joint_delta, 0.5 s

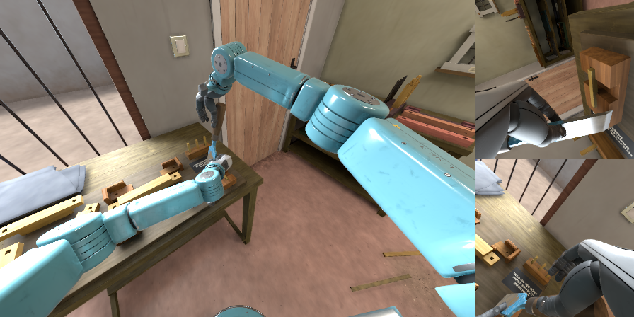R joints 100 3 -78 47 79 -66 12, 653 13 293, -4 2 -100, 84 55 -2, 38, tips 15 20 124, 22 73 125, 4 74 125. L joints 61 12 -78 86 -14 -62 4, 625 14 132, 80 44 -41, -49 87 0, 0, tips 15 -41 124, 17 -56 126, 7 -45 63. Torso joints 314. Base. Head -9 43. Camera 147 -13 575, 72 -11 -68, -15 -99 0

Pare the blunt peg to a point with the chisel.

R490504517474521500468503t500498500i499502500m500502500 L499501500497499501501500t506479491i503521490m500500500 B500500500
